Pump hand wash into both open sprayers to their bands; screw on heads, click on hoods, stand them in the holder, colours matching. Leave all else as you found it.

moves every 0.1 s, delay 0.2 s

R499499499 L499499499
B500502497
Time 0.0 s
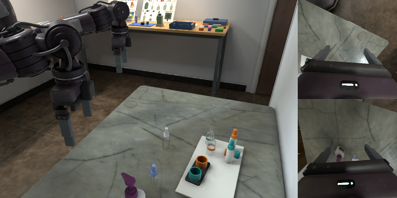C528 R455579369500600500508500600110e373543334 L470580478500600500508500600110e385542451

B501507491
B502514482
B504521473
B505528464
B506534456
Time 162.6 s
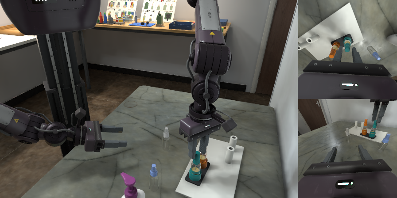C528 R476618411593525526527500404070e369543369 L533612383500600500414500450030e540505448

L488466508
L487469509
L489476508
L492484505
L495492503
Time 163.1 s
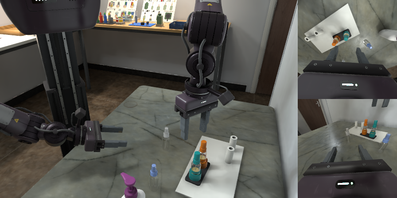C528 R476618411593525526527500404070e369543369 L528594387500600500414500450070e543497453

hold
L499499501
hold
hold
hold
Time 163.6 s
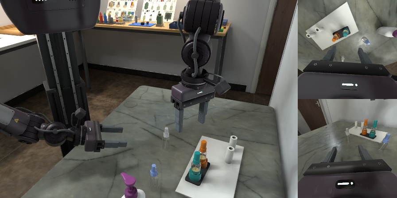C528 R476618411593525526527500404070e369543369 L526592388500600500414500450070e544496454

hold
hold
hold
hold
hold
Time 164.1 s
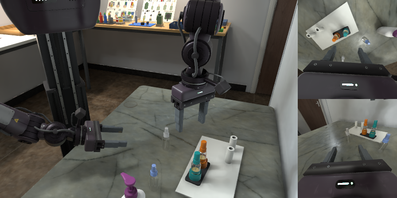C528 R476618411593525526527500404070e369543369 L527592388500600500414500450070e544496454

hold
hold
hold
hold
hold
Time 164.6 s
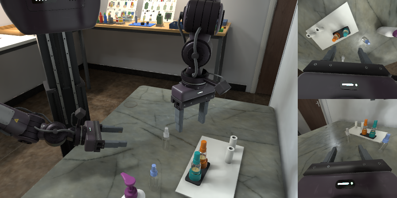C528 R476618411593525526527500404070e369543369 L526592388500600500414500450070e544496454

hold
hold
hold
hold
hold
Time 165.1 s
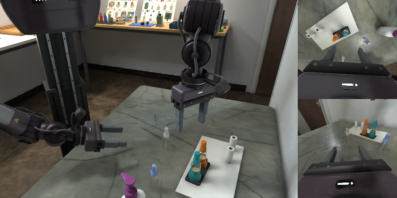C528 R476618411593525526527500404070e369543369 L526592388500600500414500450070e544496454

done
